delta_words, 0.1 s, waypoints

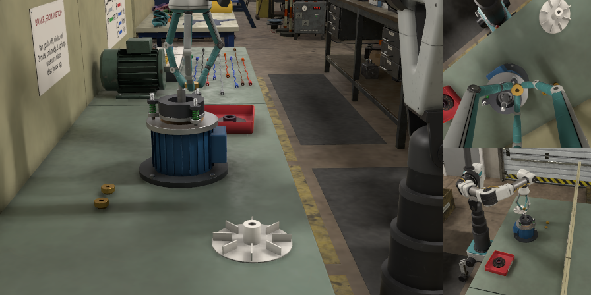R -63 251 1134, -1 100 -1, -90 -1 -43, 22, tips 0 -17 199, 15 8 199, -15 9 199. Base. Camera 466, 0 32 95, 100 1 0

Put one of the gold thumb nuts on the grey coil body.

R right 8 down 13 away 9 ccw 3 close 14t500512497i484490493m517490494 B500500500
